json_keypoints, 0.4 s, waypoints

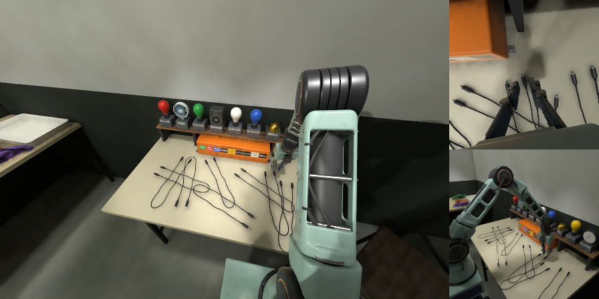R 574 -29 876, 16 3 -99, 19 -98 0, 26. Base. Camera 1 151 1512, 72 14 -68, 19 -98 0
{"arm": {"points": [554.4, -33.3, 994.2, 569.9, -6.9, 875.9, 578.4, -52.0, 875.9]}, "base": [0.0, 0.0, 0.000]}

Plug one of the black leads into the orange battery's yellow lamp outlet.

{"arm": {"points": [552.7, -34.0, 957.8, 569.1, -7.5, 839.7, 577.6, -52.6, 839.6]}, "base": [-0.2, 0.1, 0.000]}
